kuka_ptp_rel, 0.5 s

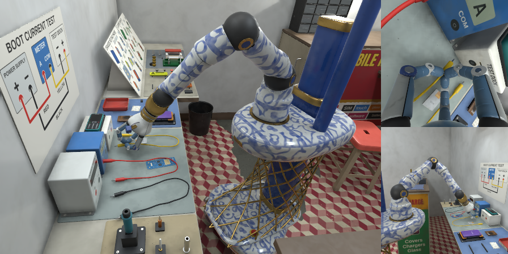R joints -21 51 -40 110 121 20 -34, 630 -121 28, 56 -18 -81, 9 -96 28, 4, tips 0 -11 132, 7 4 130, -9 6 132. Torso joints 520. Base. Camera 742 639 622, -37 -74 -56, -91 42 5

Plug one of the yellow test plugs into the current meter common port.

PTP_REL {A1 -16.12, A2 3.29, A3 -10.63, A4 4.55, A5 18.98, A6 2.89, A7 -6.15}
GRIP(0.0)
SET_thumb({thumb_x 0.0, thumb_y 5.0, thumb_z -1.6})
SET_index({index_x -5.3, index_y -3.6, index_z -3.6})
SET_middle({middle_x 4.2, middle_y -1.9, middle_z -2.0})
